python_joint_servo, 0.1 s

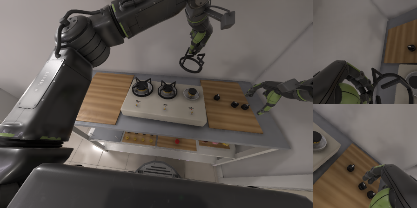R joints 93 93 -81 127 76 -69 37, 397 -375 201, 0 1 -100, 100 0 0, 78, tips 15 0 125, 24 93 125, 7 94 125, -10 41 65, -22 39 59. L joints 105 2 -77 70 74 -78 18, 552 -105 325, 18 17 -97, -68 73 1, 0, tips 12 -40 124, 26 -51 125, 5 -56 126, -10 -43 56, -22 -42 50. Torso joints 436. Base. Camera 96 4 546, 59 6 -80, 10 -99 0
right.servo_j([1.622, 1.625, -1.418, 2.222, 1.322, -1.199, 0.647])
right.gripper.move(0.078)
right.move_thumb(0.015, 0.000, 0.125)
right.move_index(0.024, 0.093, 0.125)
right.move_middle(0.007, 0.094, 0.125)
right.move_ring(-0.010, 0.041, 0.065)
right.move_little(-0.022, 0.039, 0.059)
left.servo_j([1.827, 0.030, -1.344, 1.217, 1.290, -1.355, 0.315])
left.gripper.move(0.000)
left.move_thumb(0.012, -0.040, 0.124)
left.move_index(0.026, -0.051, 0.125)
left.move_middle(0.005, -0.056, 0.126)
left.move_ring(-0.010, -0.043, 0.056)
left.move_little(-0.022, -0.042, 0.050)
torso.move(0.436)
base.move(0.000, 0.000, 0.000)

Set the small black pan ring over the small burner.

right.servo_j([1.620, 1.625, -1.420, 2.224, 1.318, -1.197, 0.651])
right.move_little(-0.021, 0.039, 0.059)
left.servo_j([1.777, -0.025, -1.420, 1.214, 1.243, -1.274, 0.385])
left.move_thumb(0.021, -0.074, 0.106)
left.move_index(0.019, -0.033, 0.116)
left.move_middle(0.005, -0.038, 0.115)
left.move_ring(-0.010, -0.042, 0.056)
left.move_little(-0.021, -0.041, 0.051)
torso.move(0.437)
